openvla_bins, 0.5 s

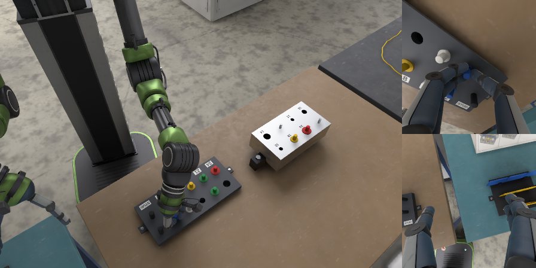R -395 230 702, 20 91 36, -89 32 -33, 126, tips 0 -75 146, 12 74 147, -12 74 147. L -78 248 898, 1 62 79, -39 73 -57, 3, tips 0 10 145, 12 -9 147, -12 -10 146. Base. Camera 896, 0 -62 -79

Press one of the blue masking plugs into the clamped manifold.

128 128 128 128 128 128 255 128 128 128 128 128 128 128 128 128 167 77 103 98 135 117 0 128 128 128 128 128 128 128 128 128 128 128 128
